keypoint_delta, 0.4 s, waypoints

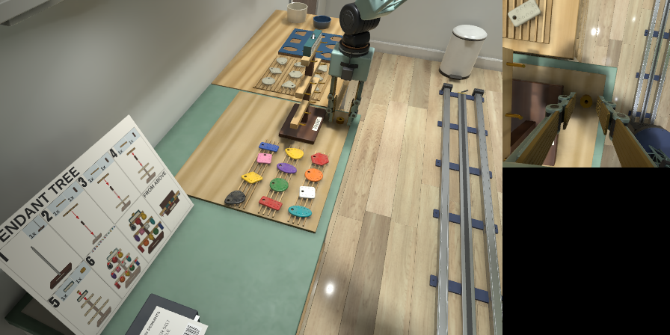R 307 770 1091, 0 100 0, 93 0 -36, 48. Base. Camera 1656, 0 68 73, 100 0 0

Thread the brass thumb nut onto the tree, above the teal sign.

R500500500525500490474500510 B500500500
